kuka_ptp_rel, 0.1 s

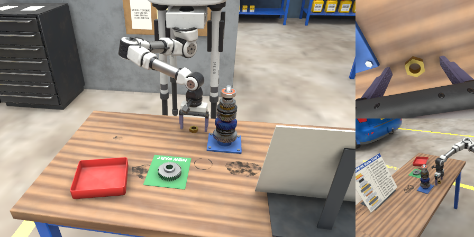R joints 42 102 -99 115 -84 76 75, 678 107 18, 2 0 -100, -7 -100 0, 100. Torso joints 528. Base. Camera 1751 242 726, -84 -16 -52, -18 98 -2

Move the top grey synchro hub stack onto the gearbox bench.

PTP_REL {A1 0.87, A2 1.31, A3 1.63, A4 1.66, A5 -0.85, A6 -0.50, A7 -0.62}
